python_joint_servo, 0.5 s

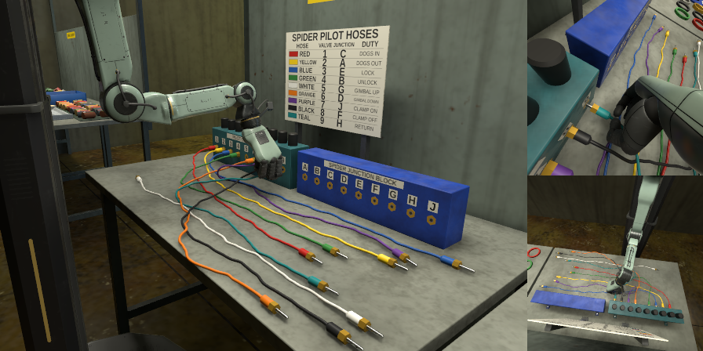R joints -7 -1 97 -16 -86 86, 522 21 52, 9 37 -92, 24 -91 -34, 0, tips 22 45 129, 24 71 131, 8 53 90, -13 48 80. Torso joints 813. Base. Camera 62 -1089 415, 36 89 -29, 93 -38 0
arm.servo_j([-0.116, -0.012, 1.699, -0.279, -1.498, 1.508])
arm.gripper.move(0.000)
arm.move_thumb(0.022, 0.045, 0.129)
arm.move_index(0.024, 0.071, 0.131)
arm.move_middle(0.008, 0.053, 0.090)
arm.move_ring(-0.013, 0.048, 0.080)
torso.move(0.813)
base.move(0.000, 0.000, 0.000)

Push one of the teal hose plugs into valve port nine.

arm.servo_j([-0.119, -0.008, 1.695, -0.279, -1.501, 1.509])
arm.move_thumb(0.022, 0.050, 0.129)
arm.move_middle(0.007, 0.053, 0.090)
